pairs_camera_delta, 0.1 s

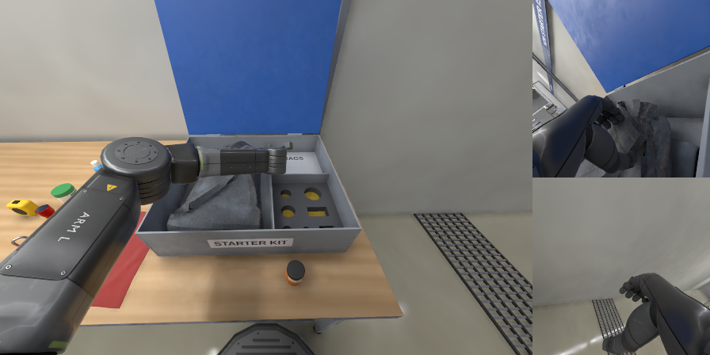R 527 -50 327, 20 52 83, 62 -73 31, 78, tips 15 0 124, 21 93 126, 4 93 125, -13 93 122, -27 92 108. L -103 -61 673, -36 38 85, 63 77 -8, 54, tips 15 -13 124, 21 -82 125, 4 -82 125, -13 -82 122, -27 -83 109. Base. Head 0 38. Camera 523, 0 -72 -69

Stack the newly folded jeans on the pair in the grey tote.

R: position x=+0 y=+0 z=+0 thumb thumb_x=+0 thumb_y=+0 thumb_z=+0 index index_x=+0 index_y=+0 index_z=+0 middle middle_x=+0 middle_y=+0 middle_z=+0 ring ring_x=+0 ring_y=+0 ring_z=+0 little little_x=-1 little_y=+3 little_z=-1 | L: position x=+0 y=+0 z=+0 grip=-8 thumb thumb_x=+0 thumb_y=-4 thumb_z=+0 index index_x=+0 index_y=+5 index_z=+0 middle middle_x=+0 middle_y=+5 middle_z=+0 ring ring_x=+0 ring_y=+5 ring_z=+0 little little_x=+0 little_y=+5 little_z=+0 | base forward=+0 left=+0 turn_left=+0.0 | head pan=+0.1 tilt=+0.0
